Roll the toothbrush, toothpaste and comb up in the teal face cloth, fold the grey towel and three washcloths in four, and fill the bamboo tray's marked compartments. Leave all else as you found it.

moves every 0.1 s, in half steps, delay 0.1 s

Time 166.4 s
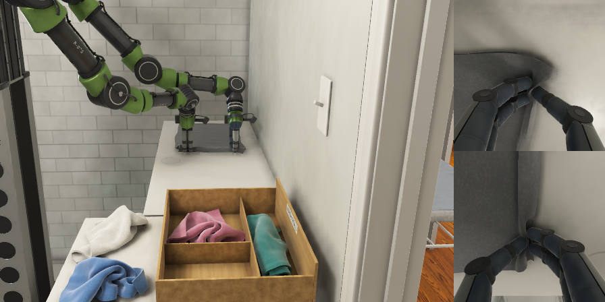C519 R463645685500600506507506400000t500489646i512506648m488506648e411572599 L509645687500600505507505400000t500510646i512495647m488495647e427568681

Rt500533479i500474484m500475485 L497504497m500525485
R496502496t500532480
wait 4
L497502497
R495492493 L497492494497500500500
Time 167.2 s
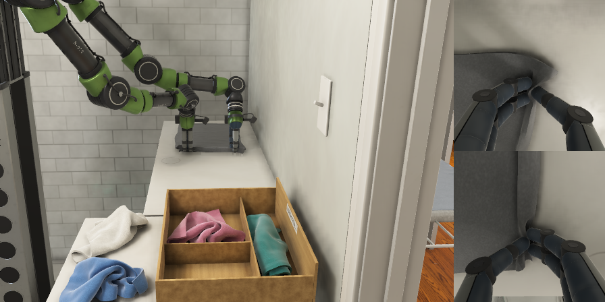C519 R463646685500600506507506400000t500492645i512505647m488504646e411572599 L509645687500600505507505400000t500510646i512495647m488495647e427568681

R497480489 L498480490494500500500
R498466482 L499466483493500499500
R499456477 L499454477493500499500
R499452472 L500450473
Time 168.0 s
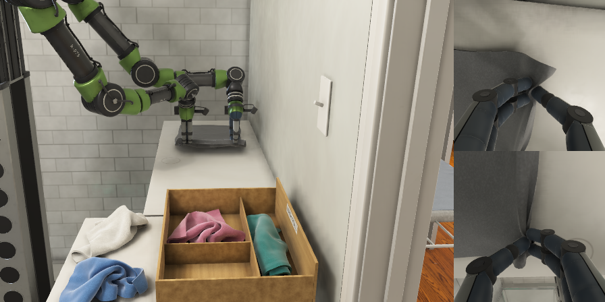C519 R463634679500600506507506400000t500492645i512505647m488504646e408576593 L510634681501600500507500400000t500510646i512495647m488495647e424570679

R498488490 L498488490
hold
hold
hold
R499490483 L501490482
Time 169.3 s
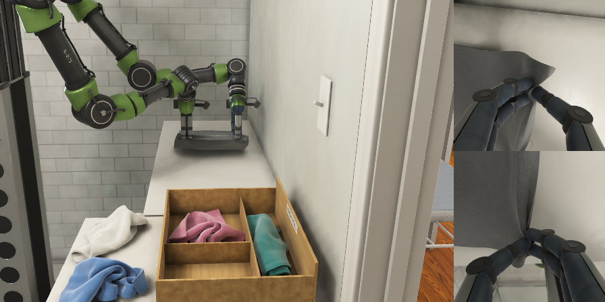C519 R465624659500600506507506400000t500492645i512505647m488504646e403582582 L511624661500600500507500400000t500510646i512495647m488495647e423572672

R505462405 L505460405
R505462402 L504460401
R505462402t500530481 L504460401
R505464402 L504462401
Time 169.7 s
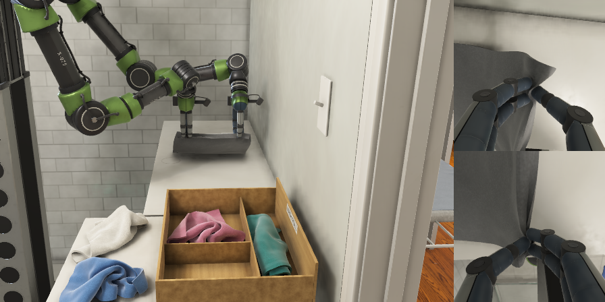C519 R466617643500600506507506400000t500492645i512505647m488504646e400585574 L512617645500600500508500400000t500510646i512495647m488495647e424571666

R504464404i500474485 L505464402
R504466404 L505466405
R504468406 L504468406
R503470411 L504468412
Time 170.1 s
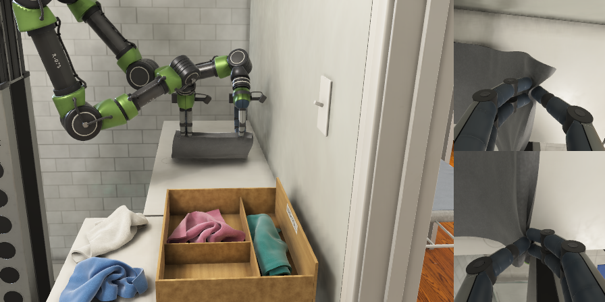C519 R467611627500600506507506400000t500492645i512505647m488504646e397587568 L514612628500600500508500400000t500510646i512495647m488495647e427569659

R503472416 L503470416
R503474422 L503474422
R504478428 L504476428
R501480436 L501480436
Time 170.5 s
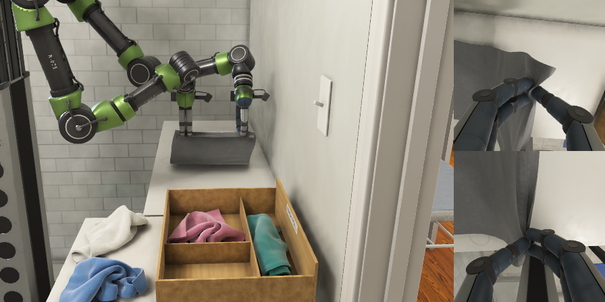C519 R468607612500600506507506400000t500492645i512505647m488504646e396587564 L515607614500600500508500400000t500510646i512495647m488495647e430565652

R500484446 L500480446
R500488465 L500488465
L499492483
hold
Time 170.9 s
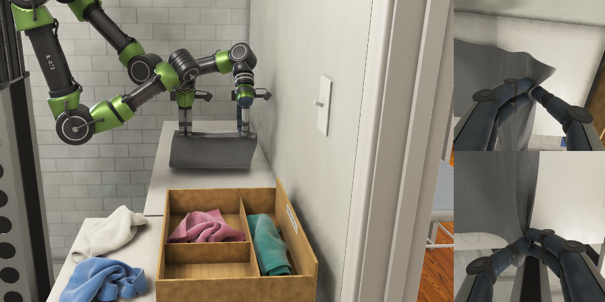C519 R469604604500600506507506400000t500492645i512505647m488504646e395588562 L515604605500600500508500400000t500510646i512495647m488495647e432563648

hold
hold
hold
hold
R496500502 L497498503
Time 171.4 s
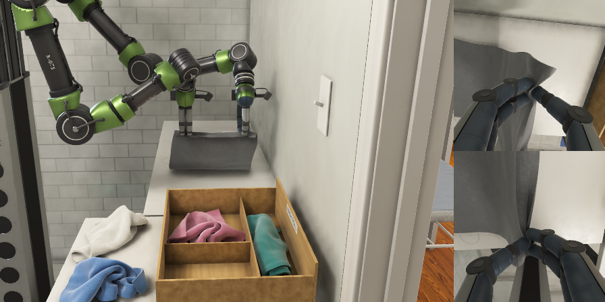C519 R469604603499600506507506400000t500492645i512505647m488504646e396588562 L515604605500600500508500400000t500510646i512495647m488495647e432562647

hold
hold
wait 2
R497498516 L497498516499500501500
R496498531 L496498531
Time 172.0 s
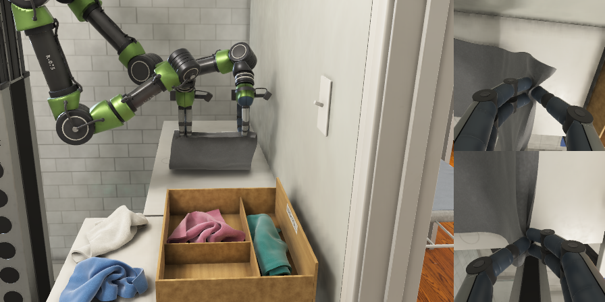C519 R469604604499600505507506400000t500492645i512505647m488504646e396588562 L515604605500600500508500400000t500510646i512495647m488495647e432563647

R494498548 L495498547497500500500
R494498557497500500500 L494498557496500499500
R493498564 L493500561
R492498566497500500500 L492500566494500500500
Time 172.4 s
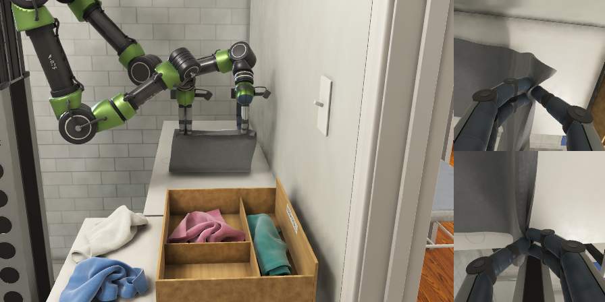C519 R468604610499600505507505400000t500492645i512505647m488504646e397587564 L515604612500600499507499400000t500510646i512495647m488495647e431564651

R492498568497500500500 L493498567
R493498570 L494500573494500500500
R492500574496498499500 L494500575494500500500
R492502577 L492502577493500499500
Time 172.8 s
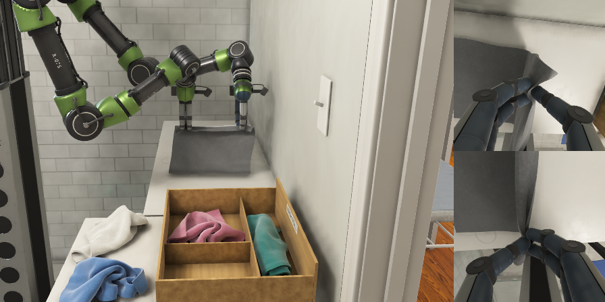C519 R467604622499600503507503400000t500492645i512505647m488504646e399586568 L514604623500600496508496400000t500510646i512495647m488495647e429567657

R491510578496500499500 L492510577492500500500
R492518577 L492520577492500500500
R492532577496500499500 L492532577492500500500
R494542575 L492544577492500500500
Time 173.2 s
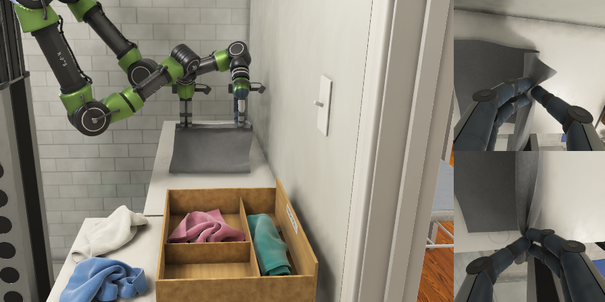C519 R467606635500600500508500400000t500492645i512505647m488504646e402585574 L513606636500600491507491401000t500510646i512495647m488495647e427569663

R492552574496500499500 L494552575490500499500
R491556573 L494554573490500499500
R492556571496500499500 L492556571491500498500
R492554568 L492554568491500498500
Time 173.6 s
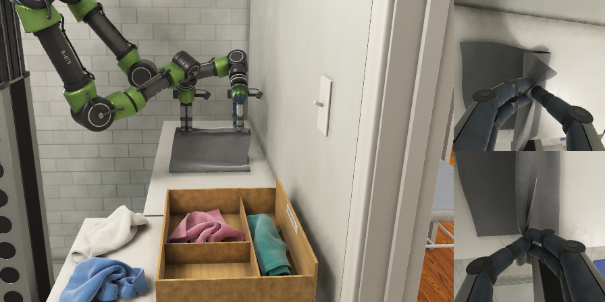C519 R466614648500600497508497400000t500492645i512505647m488504646e403583579 L512614649500599485507485401000t500510646i512495647m488495646e424571670

R493554564496500499500 L493554564490500499500
R494554560 L493554561490500499500
R494554557497500497500 L496554558493500499500
R495554553499500499500 L494552554493500499500
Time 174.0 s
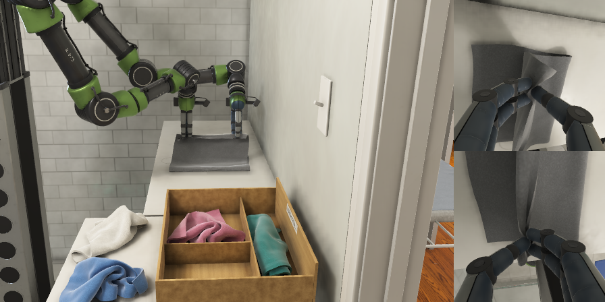C519 R465624659500600494508494400000t500493645i512505647m488504646e405581585 L511624661501598479507479402000t500510646i512495647m488496646e423571676

R494552548 L494550548
R495550544500500500500 L494548546
R495546538 L496544540
R496544534 L496542537
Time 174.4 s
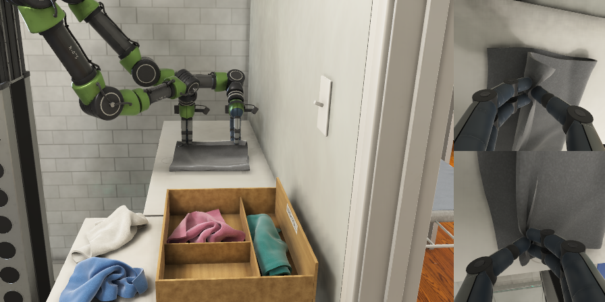C519 R464633668500600493508493401000t500493645i512505647m488504646e407578591 L510633670501597476507476403000t500510646i512495647m488496646e425570680

R496538531 L496538531
R496534526 L496532526
R495520517 L497520516
hold
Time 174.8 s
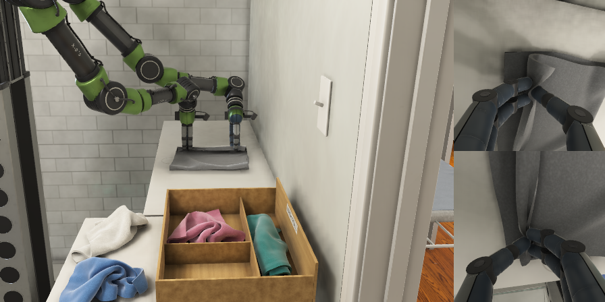C519 R464641674500600493508493401000t500493645i512505647m488504646e409575595 L510641676501597476507476403000t500510646i512495647m488496646e427567683

L497500500
L497498497
hold
hold
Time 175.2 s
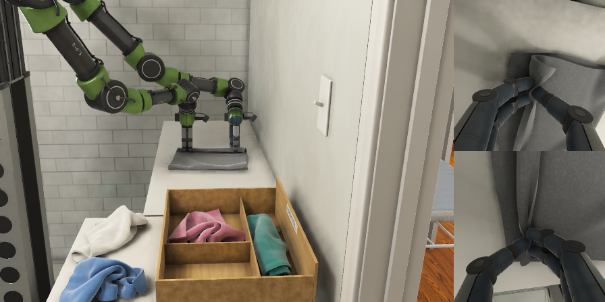C519 R463642675500600493508493401000t500493645i512505647m488504646e409575596 L510642677501597476507476403000t500510646i512495647m488496646e428566684

hold
hold
R498498496 L498496496
hold
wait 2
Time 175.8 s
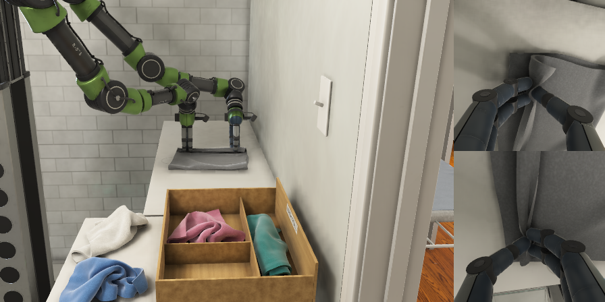C519 R464642675500600493508493401000t500493645i512505647m488504646e409575596 L510642677501597476507476403000t500510646i512495647m488496646e428566684

hold
R497500500t500526484i500478487m500479488 L497498500503500500500t500470481i500522488m500521488
R499500501503500500500t500510493i500493494m500494495 L499500501506500500500t500486491i500507495m500506495
R497500503t500491500i500511499m500512500 L497500503507500501500t500506498i500489499m500488499
R497502503503500500500t500484501i500517500m500518500 L497500503507500501500t500513499i500483500m500482500
R497502503503500500500t500481502i500518500m500519500 L497500503507500501500t500515501i500481501m500481501
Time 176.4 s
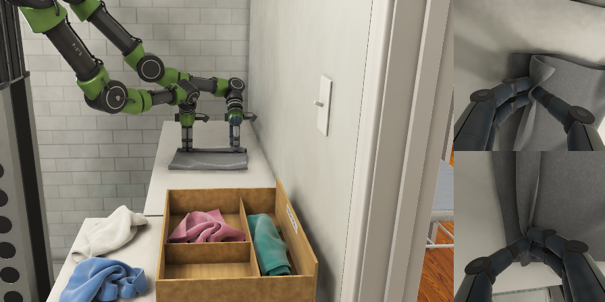C519 R464642676500600494508494400000t500492643i512508646m488507646e409575596 L510642677501598478507478403001t500511645i512493646m488493645e428566684

R499500504t500488501i500511500m500511500 L497500503508500500500i500488501m500488501
R499500504503500500500t500496500i500504500m500504500 L497500503508500500500t500504500i500496500m500496500
R499500504504500498500t500501500 L496498502508500500500
R499500504 L497498503507500501500t500499500i500501500m500501500
